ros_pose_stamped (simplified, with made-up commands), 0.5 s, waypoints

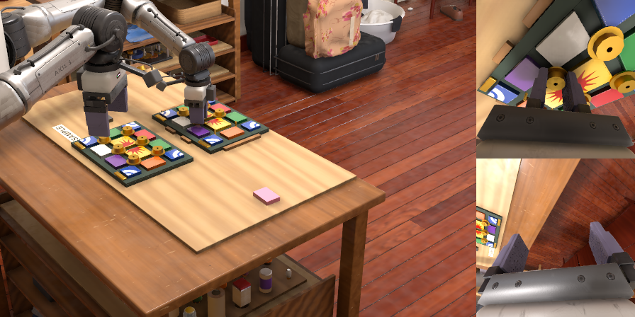R 460 -203 359, 0 0 -100, 0 -100 0, 94. L 471 438 50, 0 0 -100, 3 100 0, 26. Base. Camera 941 -1415 991, -17 85 -49, 98 19 -1
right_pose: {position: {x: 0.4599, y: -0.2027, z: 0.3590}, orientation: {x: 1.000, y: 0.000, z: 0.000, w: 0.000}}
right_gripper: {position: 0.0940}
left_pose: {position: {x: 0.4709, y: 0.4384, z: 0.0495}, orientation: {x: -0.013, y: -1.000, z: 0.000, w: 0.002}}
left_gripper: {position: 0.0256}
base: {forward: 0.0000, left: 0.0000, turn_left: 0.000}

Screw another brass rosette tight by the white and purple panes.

right_pose: {position: {x: 0.4602, y: -0.2026, z: 0.3586}, orientation: {x: 1.000, y: 0.000, z: 0.000, w: 0.000}}
left_pose: {position: {x: 0.4713, y: 0.4394, z: 0.0495}, orientation: {x: 0.028, y: -1.000, z: 0.000, w: 0.002}}
left_gripper: {position: 0.0411}
base: {forward: 0.0001, left: -0.0001, turn_left: 0.000}
